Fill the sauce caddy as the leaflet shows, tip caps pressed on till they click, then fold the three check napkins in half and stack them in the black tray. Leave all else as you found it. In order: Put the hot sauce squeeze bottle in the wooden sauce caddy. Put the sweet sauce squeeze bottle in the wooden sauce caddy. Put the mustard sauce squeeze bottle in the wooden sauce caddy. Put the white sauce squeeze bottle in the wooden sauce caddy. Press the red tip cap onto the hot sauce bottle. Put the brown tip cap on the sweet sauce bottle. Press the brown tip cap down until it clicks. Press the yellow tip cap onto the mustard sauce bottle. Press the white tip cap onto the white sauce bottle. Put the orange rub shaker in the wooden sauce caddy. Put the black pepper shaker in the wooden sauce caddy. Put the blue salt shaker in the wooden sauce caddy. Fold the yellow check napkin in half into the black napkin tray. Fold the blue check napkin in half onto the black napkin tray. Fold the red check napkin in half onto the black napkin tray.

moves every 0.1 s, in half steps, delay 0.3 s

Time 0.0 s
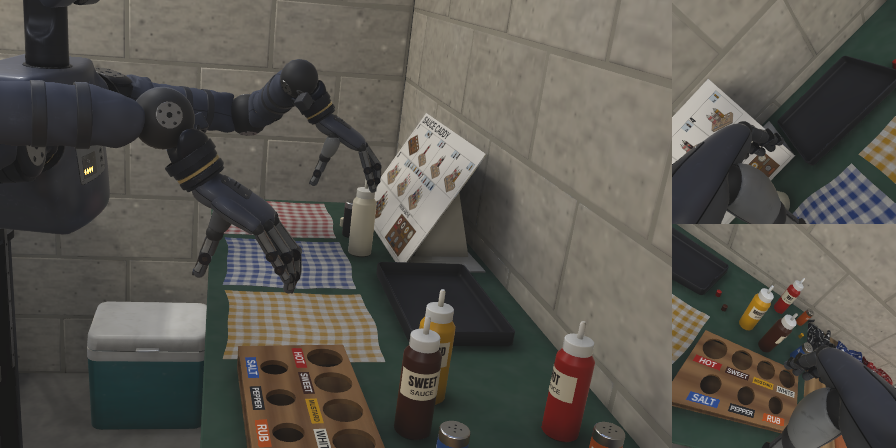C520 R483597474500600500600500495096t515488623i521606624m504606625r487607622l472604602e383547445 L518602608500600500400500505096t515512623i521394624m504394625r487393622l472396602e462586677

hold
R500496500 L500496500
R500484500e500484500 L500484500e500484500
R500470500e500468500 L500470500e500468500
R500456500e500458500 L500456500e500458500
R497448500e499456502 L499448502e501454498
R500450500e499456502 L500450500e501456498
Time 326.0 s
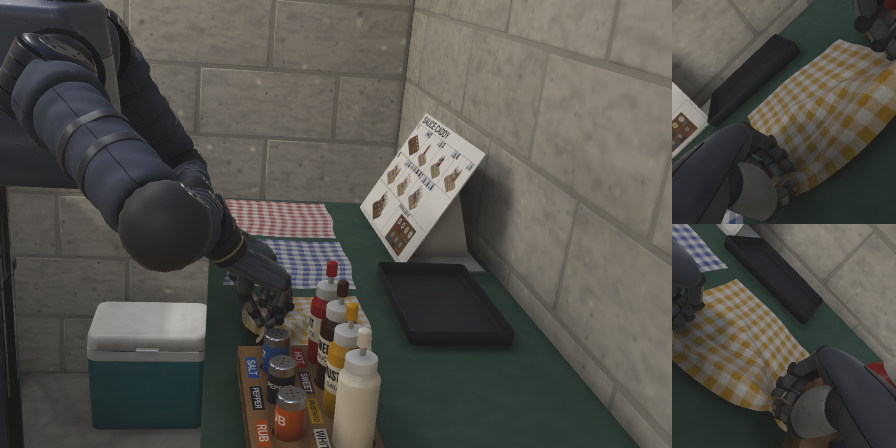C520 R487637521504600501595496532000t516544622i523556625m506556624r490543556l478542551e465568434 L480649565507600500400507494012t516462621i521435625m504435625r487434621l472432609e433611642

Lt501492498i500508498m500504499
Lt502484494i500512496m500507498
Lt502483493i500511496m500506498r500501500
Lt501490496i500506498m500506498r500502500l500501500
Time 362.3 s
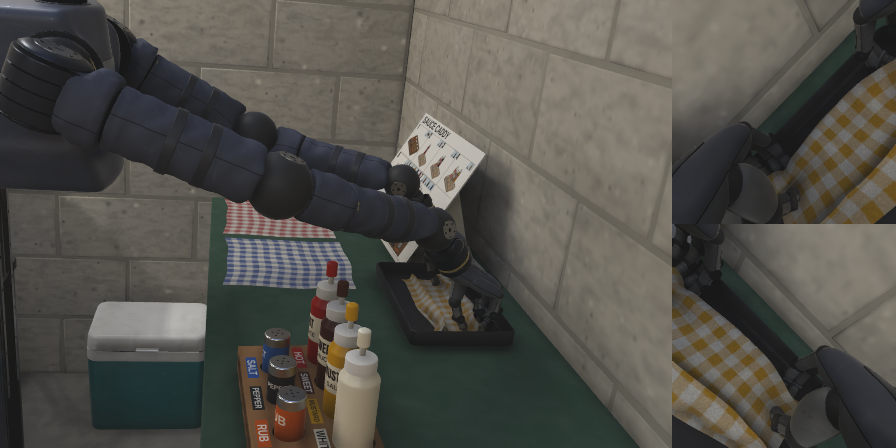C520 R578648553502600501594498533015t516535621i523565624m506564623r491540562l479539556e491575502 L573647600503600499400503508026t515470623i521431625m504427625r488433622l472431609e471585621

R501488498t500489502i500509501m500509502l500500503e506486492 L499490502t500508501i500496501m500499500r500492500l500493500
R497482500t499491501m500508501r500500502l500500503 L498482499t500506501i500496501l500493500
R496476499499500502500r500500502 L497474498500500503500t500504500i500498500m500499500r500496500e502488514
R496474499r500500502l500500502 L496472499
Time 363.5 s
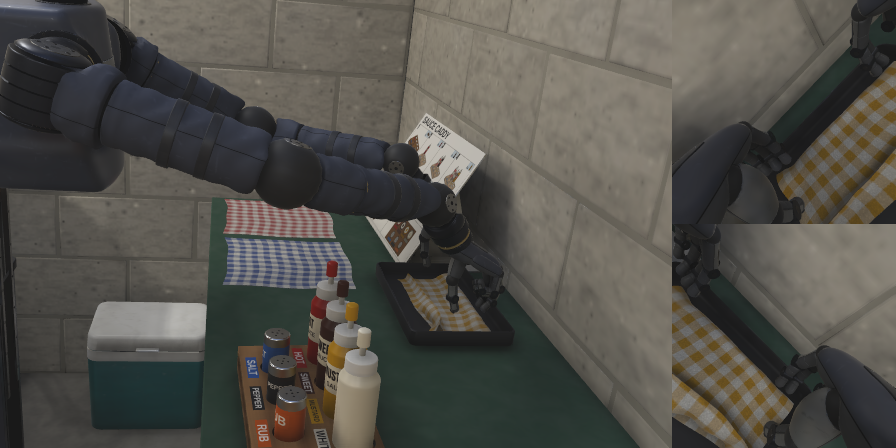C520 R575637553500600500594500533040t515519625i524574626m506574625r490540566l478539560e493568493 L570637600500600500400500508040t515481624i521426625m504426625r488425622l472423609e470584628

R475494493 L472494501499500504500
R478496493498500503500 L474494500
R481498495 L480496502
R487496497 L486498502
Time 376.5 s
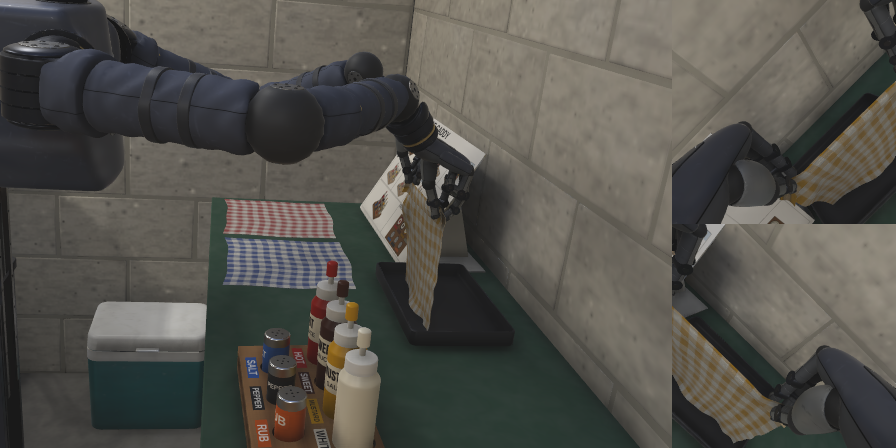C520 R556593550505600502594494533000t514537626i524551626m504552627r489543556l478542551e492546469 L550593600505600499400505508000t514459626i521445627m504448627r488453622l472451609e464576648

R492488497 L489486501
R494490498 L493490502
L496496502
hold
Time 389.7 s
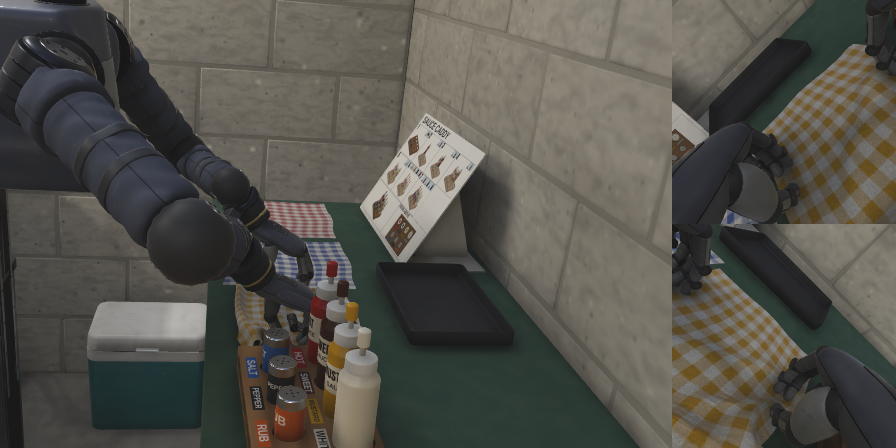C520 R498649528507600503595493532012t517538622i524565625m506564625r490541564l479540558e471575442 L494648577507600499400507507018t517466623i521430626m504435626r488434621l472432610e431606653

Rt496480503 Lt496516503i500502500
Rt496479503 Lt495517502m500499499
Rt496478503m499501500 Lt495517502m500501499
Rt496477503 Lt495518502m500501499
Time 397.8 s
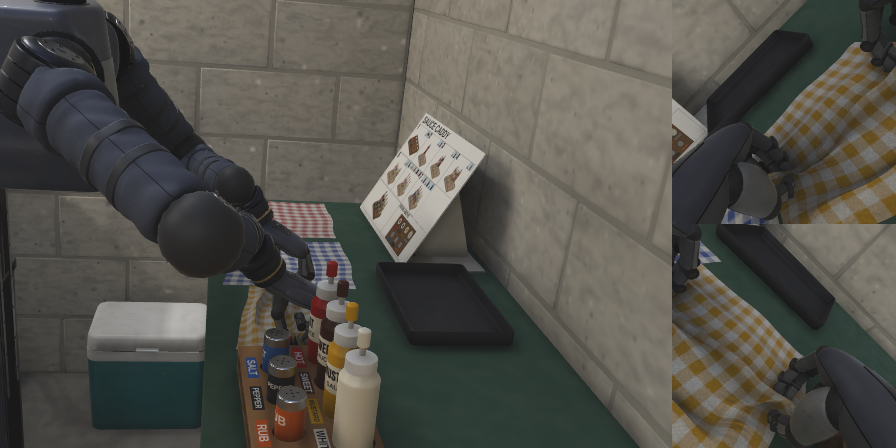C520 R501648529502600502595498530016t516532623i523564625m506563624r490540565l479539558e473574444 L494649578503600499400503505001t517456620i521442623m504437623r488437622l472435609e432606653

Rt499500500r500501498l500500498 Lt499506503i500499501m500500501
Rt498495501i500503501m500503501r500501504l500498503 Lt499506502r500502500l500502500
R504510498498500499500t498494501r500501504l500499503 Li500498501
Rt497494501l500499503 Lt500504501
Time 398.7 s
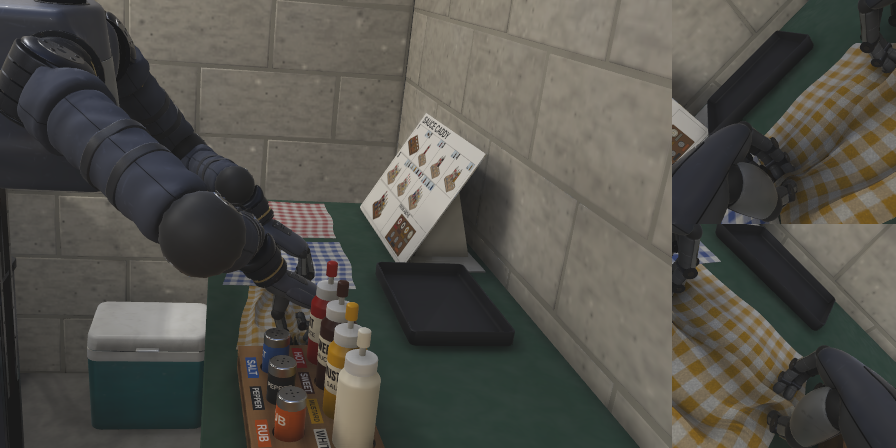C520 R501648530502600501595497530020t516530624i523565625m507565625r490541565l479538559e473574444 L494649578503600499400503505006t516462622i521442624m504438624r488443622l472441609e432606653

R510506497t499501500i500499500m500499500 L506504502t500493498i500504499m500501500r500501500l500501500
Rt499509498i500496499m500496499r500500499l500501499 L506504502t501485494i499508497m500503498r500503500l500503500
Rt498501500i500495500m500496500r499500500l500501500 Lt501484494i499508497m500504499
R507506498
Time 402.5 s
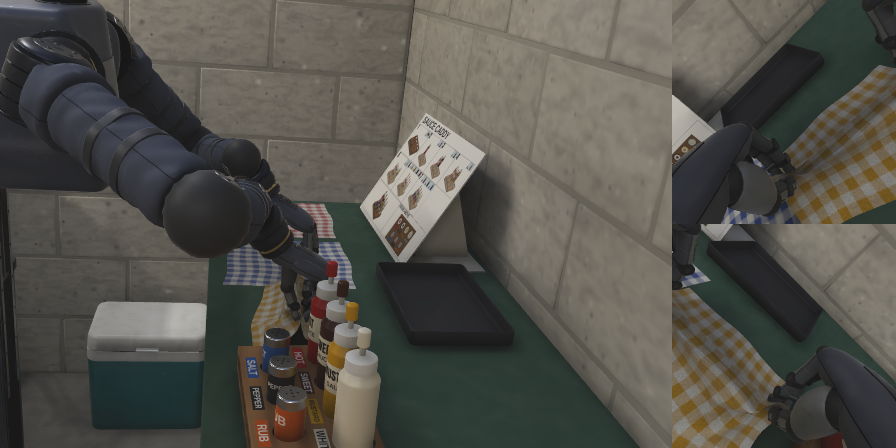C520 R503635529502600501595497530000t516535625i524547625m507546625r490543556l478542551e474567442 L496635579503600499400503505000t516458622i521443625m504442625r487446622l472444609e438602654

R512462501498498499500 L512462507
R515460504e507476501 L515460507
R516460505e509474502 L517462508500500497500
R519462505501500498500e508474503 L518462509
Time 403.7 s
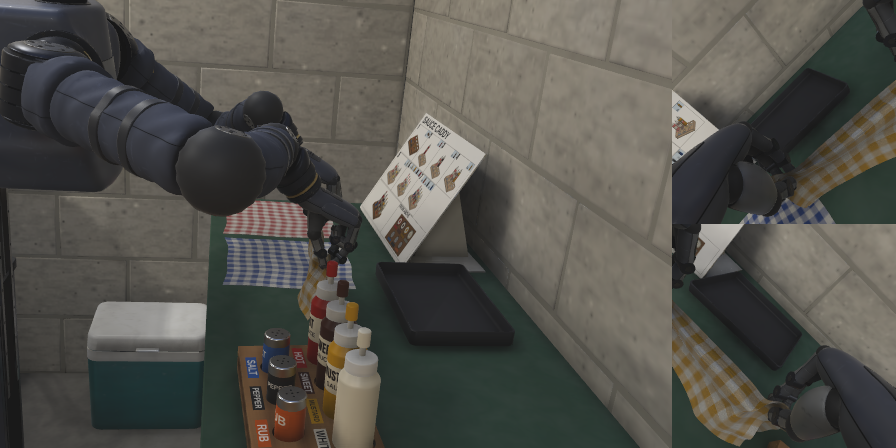C520 R513613532504600502595496532000t516535625i524548625m507546625r490543556l478542551e478554443 L506613583505600499400505506000t516458622i522443625m504442625r487446622l472444609e447592655

R538494520 L539494525
R538494520 L539496525500502500500t501485494m501504498r500501500l500501500
R538494520 L539494525
R536496518e516492525 L536494526
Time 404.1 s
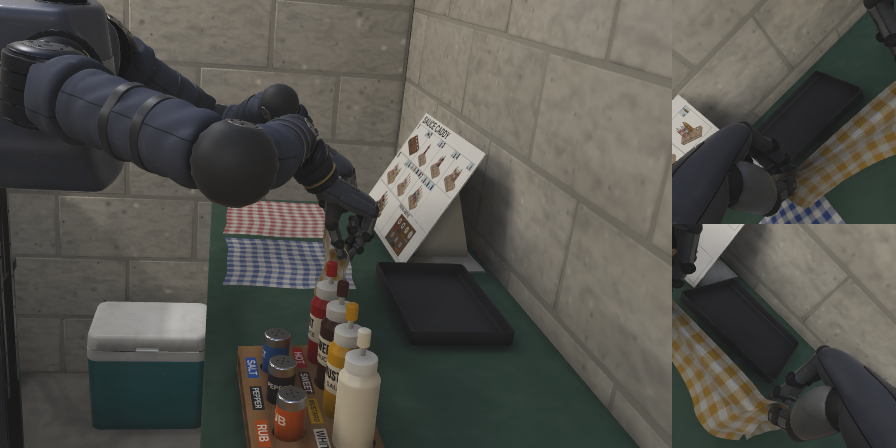C520 R520610536505600502594495532000t516535625i524548625m507546625r490543556l478542551e481553447 L513610587505600499400505507000t516458622i522443625m504442625r487446622l472444609e449589656

R533496516 L533496523
R530496514 L528498519
R527496511 L526496518501500498500
R523498510498498499500 L522496517i499511496
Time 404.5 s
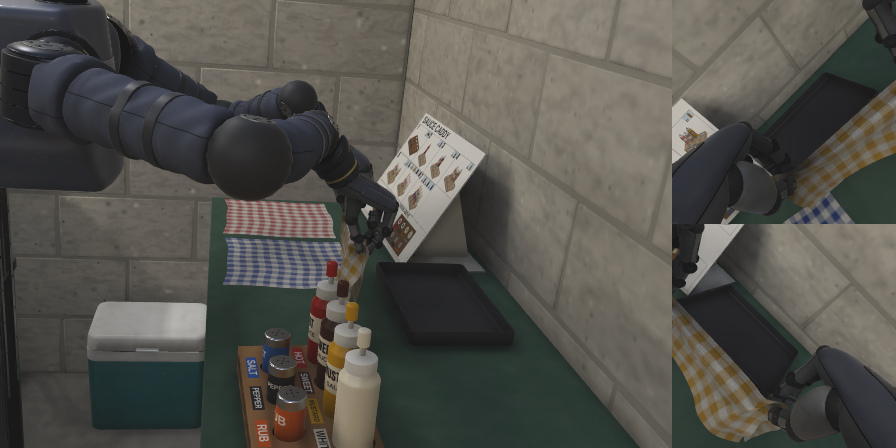C520 R528609541504600502594495533000t516535625i524548625m507546625r490543556l478542551e485552452 L521609592505600499400505508000t516457623i522443625m504442625r487447622l472445609e450587657

R519498508 L519498515
R515498507 L514500511
R512498504 L511500509
hold
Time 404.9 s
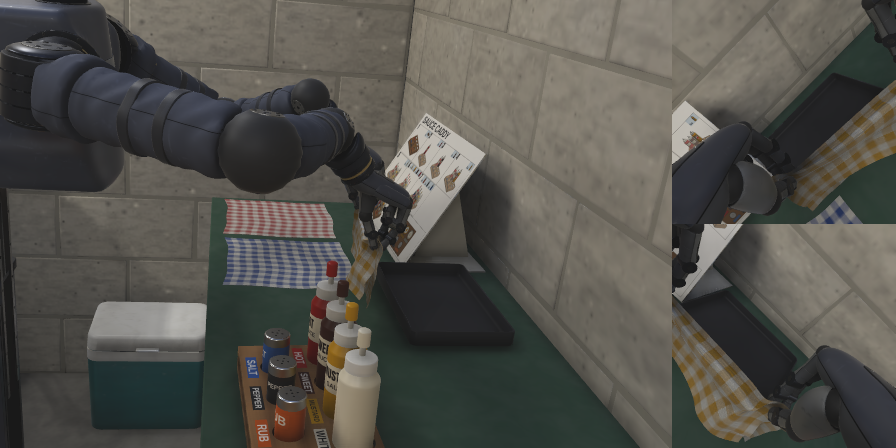C520 R533608544505600502594495533000t516535625i524548625m507546625r490543556l478542551e487552456 L526608595505600499400505508000t516457623i522443625m505442625r487447622l472445609e451586657

hold
hold
hold
hold
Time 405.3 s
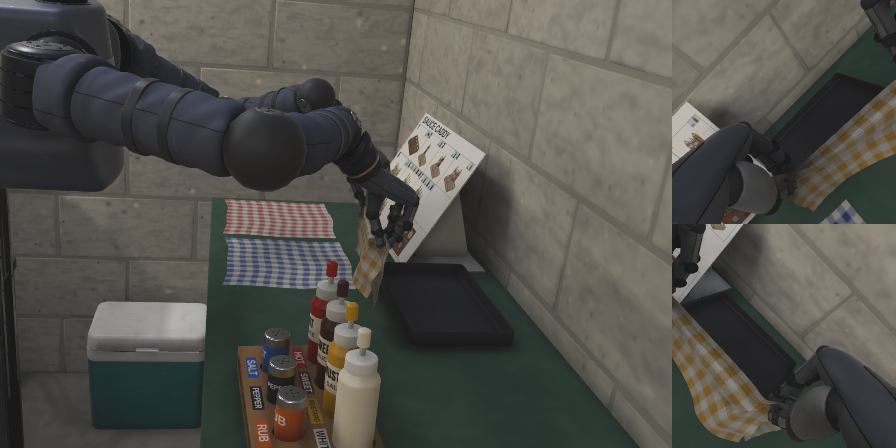C520 R536607545505600502594495534000t516535625i524548625m507546625r490543556l478542551e488552458 L529608596505600499400505508000t516457623i522443625m505442625r487447622l472445609e451585657

hold
hold
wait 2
R502502497 L501502506
R506504499 L505504507
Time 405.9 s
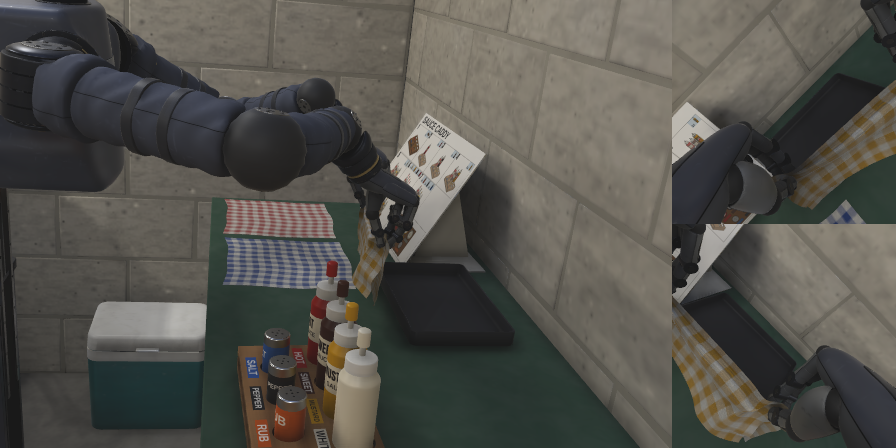C520 R536607545505600502594495534000t516535625i524548625m507546625r490543556l478542551e488552458 L529607596505600499400505508000t516457623i522443625m505442625r487447622l472445609e451585657

R510508500 L511508506
R516510502500500500500 L515510507
R519512502 L518512509
R523514503 L523514510
R526516505 L527516511
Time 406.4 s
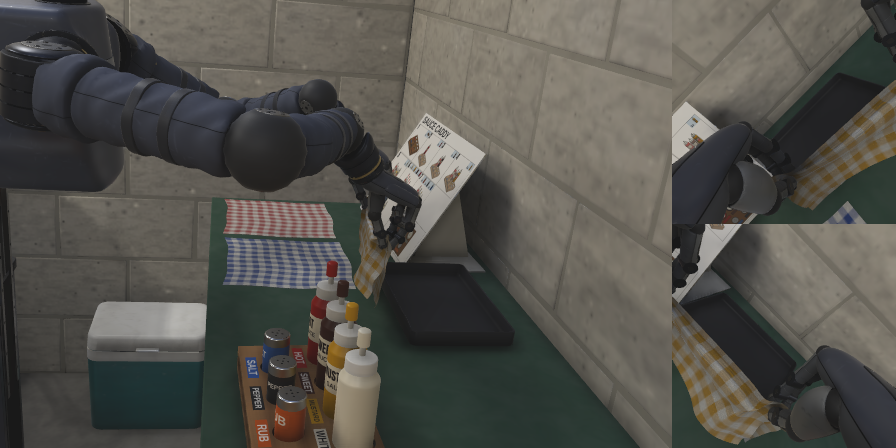C520 R537608546505600502594495533000t516535625i524548625m507546625r490543556l478542551e488552459 L530608596505600499400505508000t516457623i522443625m505442625r487447622l472445609e452585657

R529518505 L527516511
R528518504 L527516511
R528516504e506502515 L527516511
R526516505e506500515 L527516511
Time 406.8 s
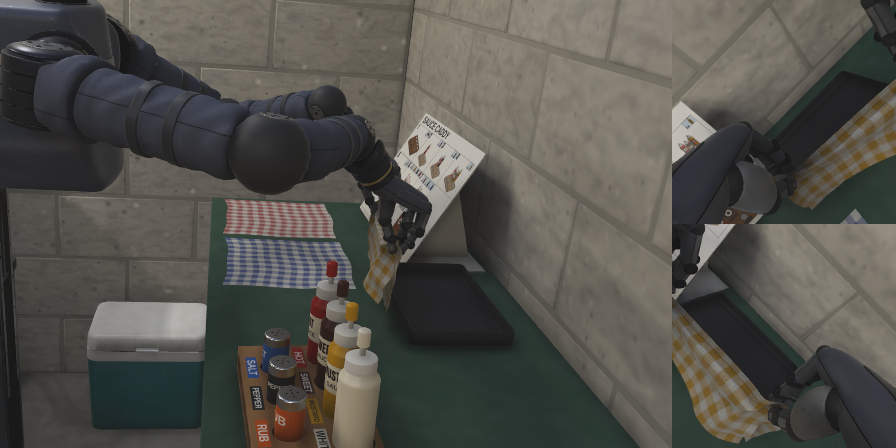C520 R542611547505600502594495534000t516535625i524548625m507546625r490543556l478542551e489554461 L535611598505600499400505508000t516457623i522443625m505442625r487447622l472445609e453586655

R526518505 L527516511
R526518503 L527518511
R526520503 L527520508e508496493
R527520501 L525520507
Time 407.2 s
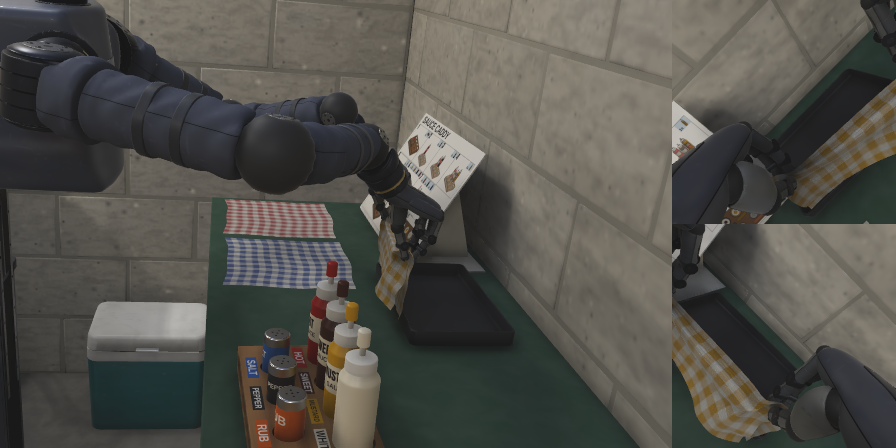C520 R547614549505600502594495534000t516535625i524548625m507546625r490543556l478542551e490554465 L541614599505600499400505508000t516457623i522443625m505442625r487447622l472445609e454586654

R526522500 L525520507
R524522501 L525522507
R524522501 L525522507
R526522500 L525522507
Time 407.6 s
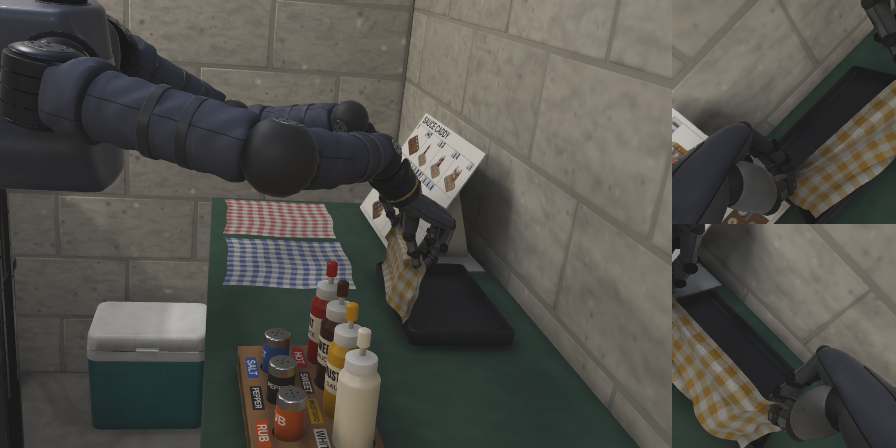C520 R553618550505600502594495534000t516535625i524548625m507546625r490543556l478542551e491556469 L546618600505600499400505508000t516457623i522443625m505442625r487447622l472445609e456586652

R526524500 L523522506
R524524501 L523522506
R523522500 L522522507
R523522500 L525522507
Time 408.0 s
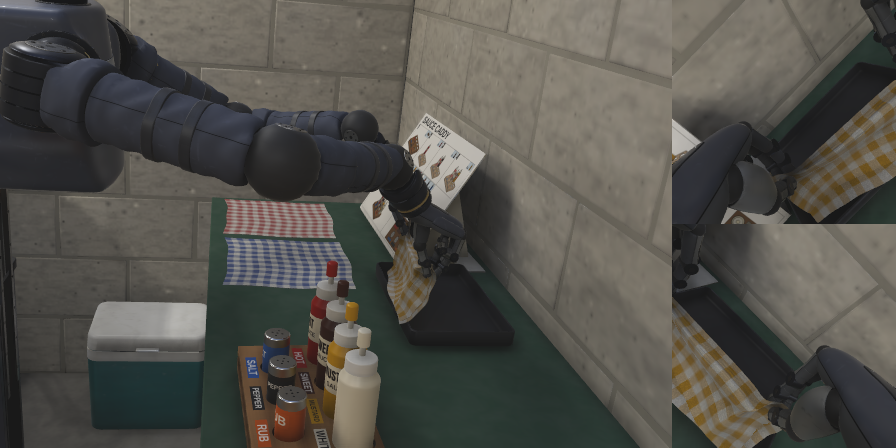C520 R558622551505600502594495534000t516535625i524548625m507546625r490543556l478542551e492559472 L552622601505600499400505508000t516457623i522443625m505442625r487447622l472445609e458586649

R526524500 L525522507502500501500
R526524500 L523522506
R526522500499500502500 L523524506
R524522501 L523524506
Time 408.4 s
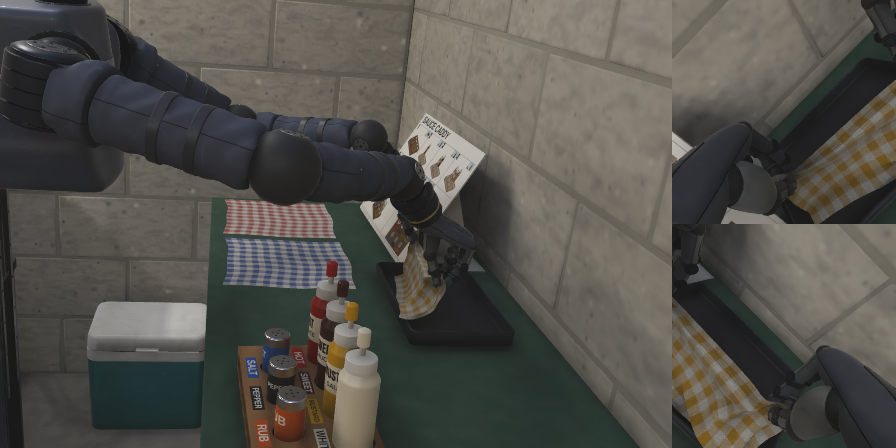C520 R563626551505600502594495534000t516535625i524548625m507546625r490543556l478542551e493561476 L557627602505600499400505508000t516457623i522443625m505442625r487447622l472445609e460587645

R524522501 L524522509
R523524500 L522522507502500501500
R521520499 L521520506
R518518499 L518518506
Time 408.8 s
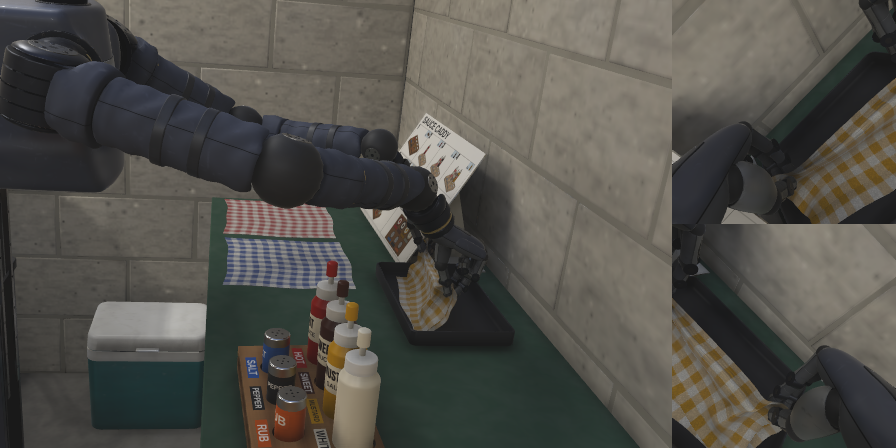C520 R568631552503600502594496534000t516535625i524548625m507546625r490543556l478542551e493564482 L562631602504600499400504508000t516457623i522443625m505442625r487447622l472445609e463587641

R516514500 L513514506
R511512499 L511512506
hold
R501504498499500502500
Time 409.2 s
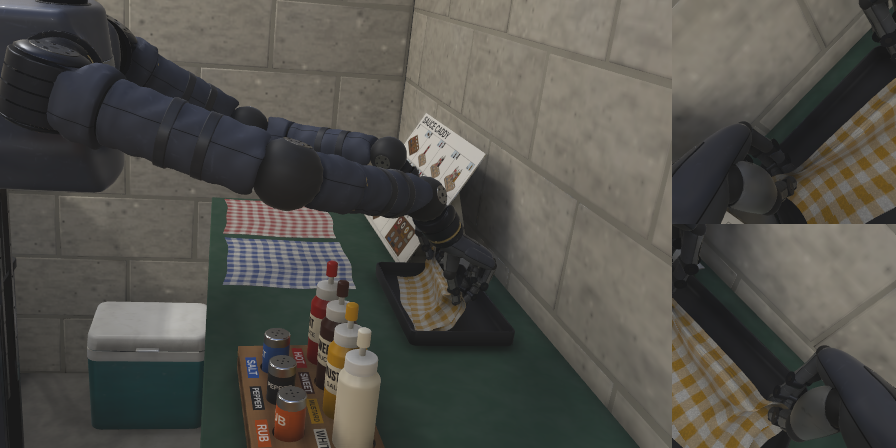C520 R573635553504600502594496534000t516535625i524548625m507546625r490543556l478542551e493566487 L566635603504600499400504509000t516457623i522443625m505442625r487447622l472445609e465586637

hold
hold
R502504497t502527489i495488494m497489494 L502506504t501481492i498513495m500505498
R507508498t503537481i493483491m496484490 L505510504t503471484i498519492m500509496
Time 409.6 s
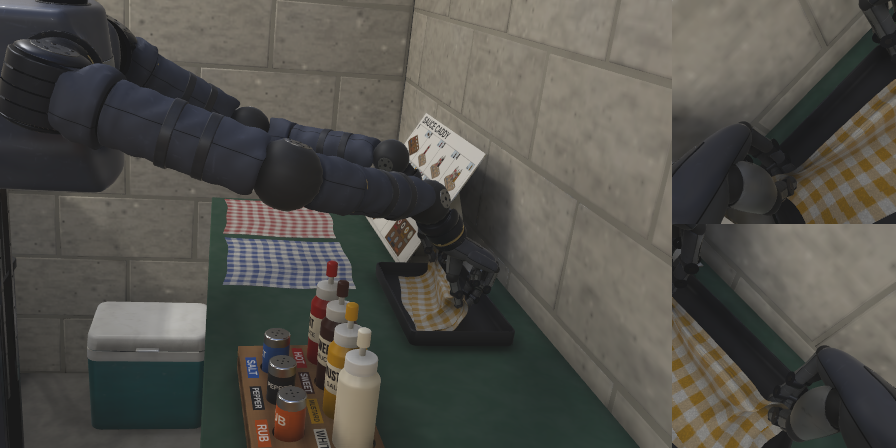C520 R574636553503600502594497534000t516535625i524548625m507546625r490543556l478542551e493567489 L567636603504600499400504508000t516457623i522443625m505442625r487447622l472445609e466586635

R508512499t504538480i493482490 L506512505500500503500t504470483i498520491
R508512499t504538480m497484489r499501500 L506514505t504469483r500501500
R511514499499500502500i493481490 L509514505i501521491l501501500
R512516497 L509514505502498501500m501509496
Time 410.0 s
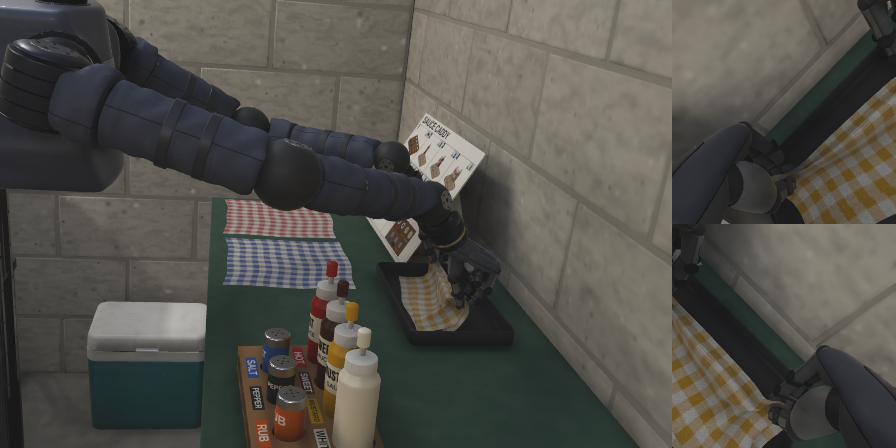C520 R575636553503600502594497534000t516536625i524548625m506546625r490543556l478542551e493568490 L568637603504600499400504509000t516457623i520442625m504443625r487447622l472445609e467586634

R511516499499500502500 L509514505i504522491
R511516499 L509516505502500501500t505470483
R513514500499500502500 L509516505502500501500
R513514500 L509516505
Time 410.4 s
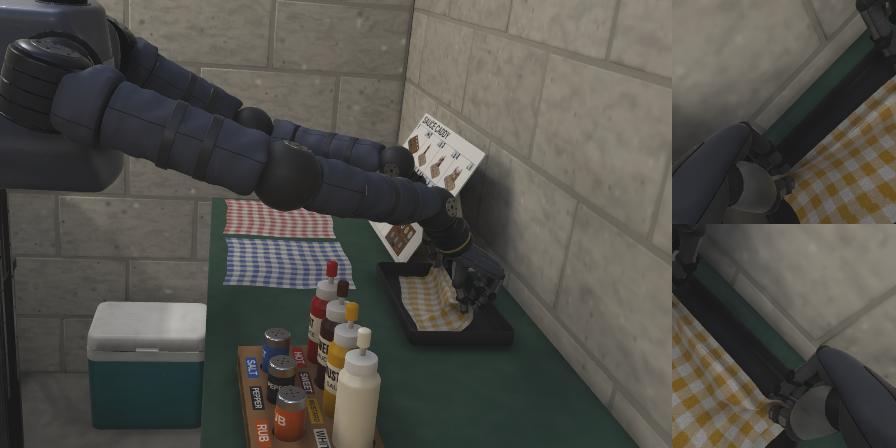C520 R577639553502600501594498534000t516537624i524549625m506546625r490543556l478542551e493569495 L570639603502600499400502508000t515456622i516441625m504443625r487448622l473446609e468585631

R510514500497500500500 L509514505500500503500
R507514501 L506512505
R508510499499500502500 L506510502
R506506499t504537481 L503508502
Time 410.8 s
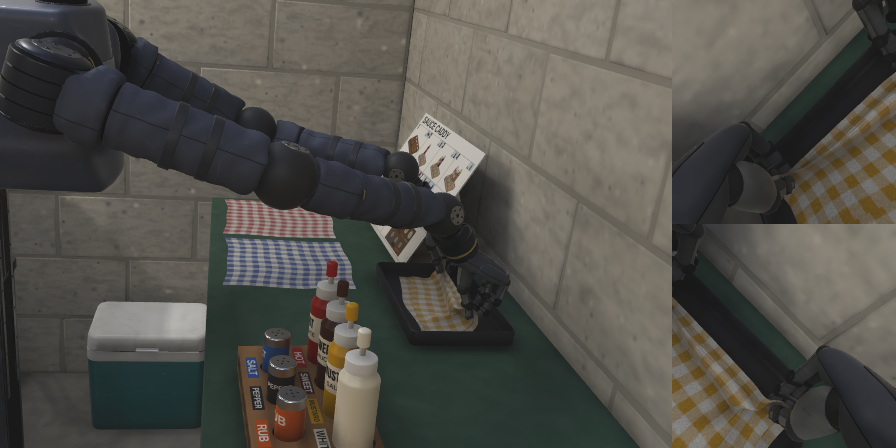C520 R579642554501600501594499533000t516537624i524549625m506546625r490543556l478542551e492571502 L572642603501600499400501508000t515456622i516441625m505443625r487448622l473446609e470584627

R503504500t502529487i496487494m499491493r500499501l500499501 L503504502t504479489i504518493m500507497r500499500l499498500
R503502500t500514495i499498498m500501498r500499504l500499503 L503502502t501496498i504508497m500501499r500495500l499494500
R504500498t498495500i499513501m501516501r501496507l501497506 L503500502t499512502i503496500m499494500r500489500l501493500
R504498501t498501500i498508501m501509501r500498508l501498507 L504500501t498511502i500498500m500497500r500493500l500494500
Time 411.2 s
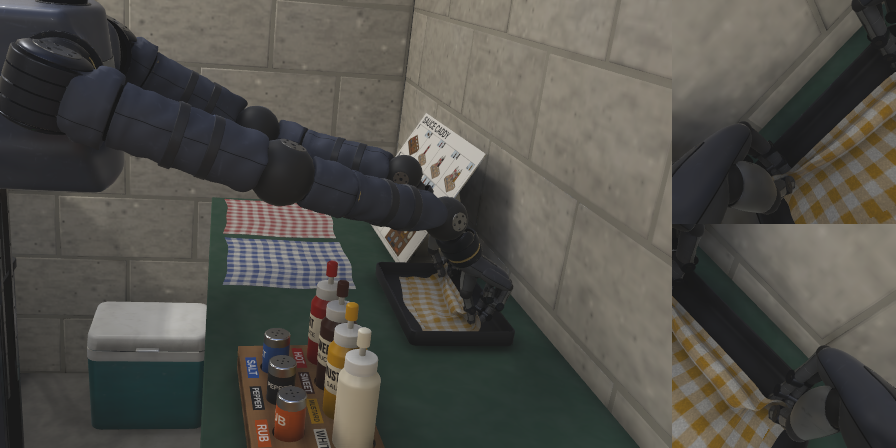C520 R581644554500600500594500534000t517537624i524549625m506546625r490543556l478542551e491572509 L573644604500600499400500509000t515456622i517441626m505443625r487448622l473446609e472583624

R503498502t498490501i499513500m500515501r500499505 Lt498518501i500490500m500492500r500491500l500492500
Rt499491500i499510499m500510500r500500502 L503498500t500510500i500493500l500492500
Rt500492500r500500501 Lt500505500i500496500
R500498500i500503500
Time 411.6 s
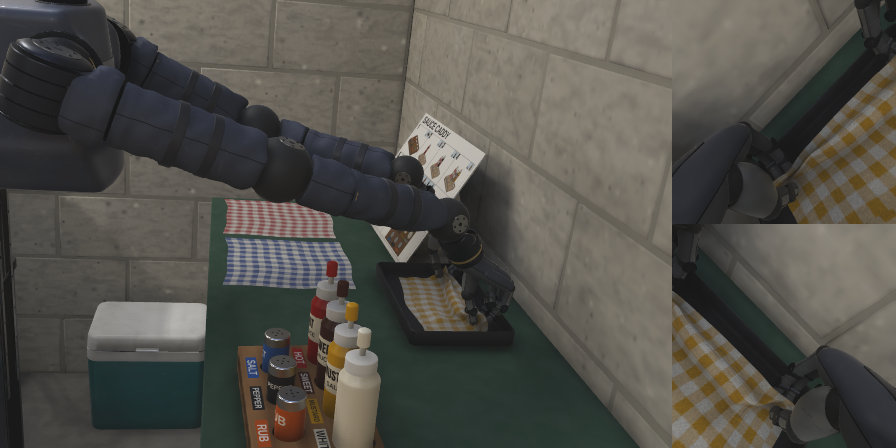C520 R581644554500600500594500534006t515536624i524558626m506557625r490540564l479539558e490572512 L574644604500600500400500508012t515466624i521439625m504439625r487439622l472438609e472582623

hold
Lt500499500
hold
hold
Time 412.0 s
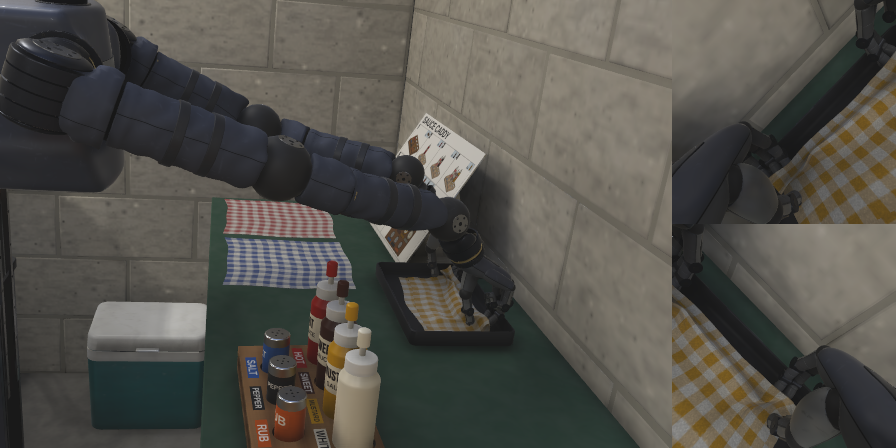C520 R582644554500600500594500534024t515528624i524567625m506567625r490540566l479539559e490572514 L574644604500600500400500508025t515474624i521434625m504433625r487433622l473431609e473582622

R502494501501500498500t500496500i500504500m500504500 L500494500t500505500i500495500m500496500r500495500l500495500
R500488500501500496500 L500488500500500497500
R500480500501500496500t500489500i500511500m500511500 L500480500499500494500t500511500i500489500m500489500r500489500l500489500
R497476498501500496500 L498476499499500494500
R494470501t500493500m500506500e511478457 L497468498
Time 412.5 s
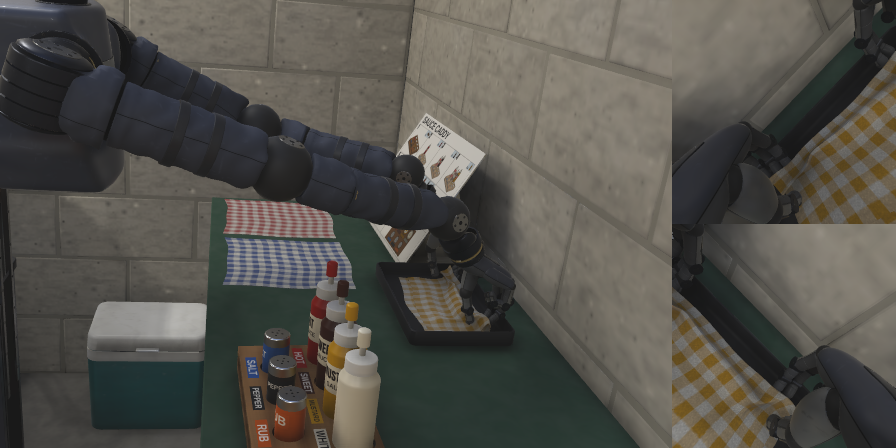C520 R582643554501600501594499534028t515526624i524568625m506569625r490540566l479539559e490572513 L574643604500600499400500508029t515475624i521431625m504431625r487431622l473429609e473582622

R490466500m500501500 L494466501
R483462502t500493500i500507500m500506500 L486464499t500507500i500493500m500494500r500493500l500496500
R473464502i500506500 L474466500
R458470502 L458470502l500496500e475508554
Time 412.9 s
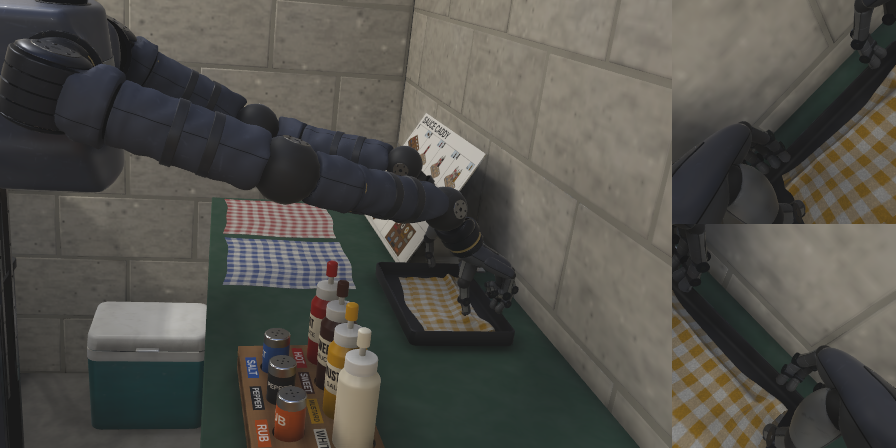C520 R581637554504600501594496534047t515516624i524578625m507578625r490540566l479539559e492569503 L574637604504600499400504508047t515484624i521422625m504422625r487422622l473419609e471582627

R443474504 L445474505i500499500l500497500
R435476505 L435478505
R432476505502500501500e500478449 L432478505
R431476507 L431478507
